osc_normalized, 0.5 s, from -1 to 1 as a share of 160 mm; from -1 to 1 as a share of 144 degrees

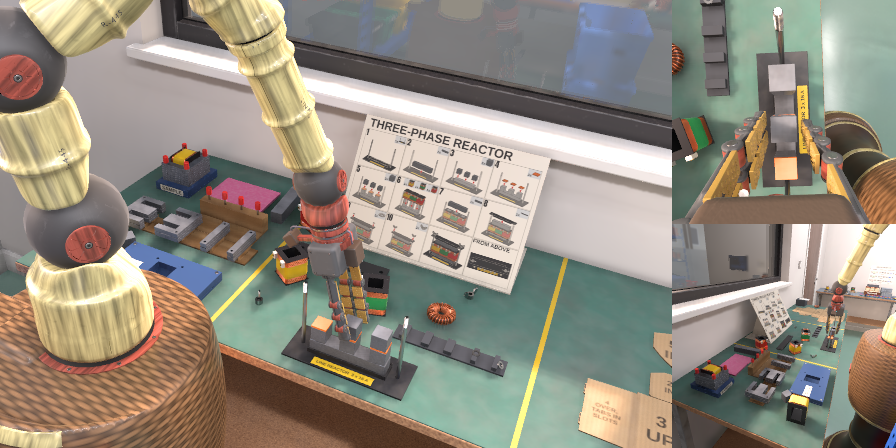R 344 -267 98, 1 -26 -97, -100 -4 0, 42. Base. Camera -445 -601 878, 75 35 -56, 46 -89 6

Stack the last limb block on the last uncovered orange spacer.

[-0.003, 0.063, 0.229, 0.004, 0.000, -0.003, 0.36, 0.000, 0.000, 0.000]
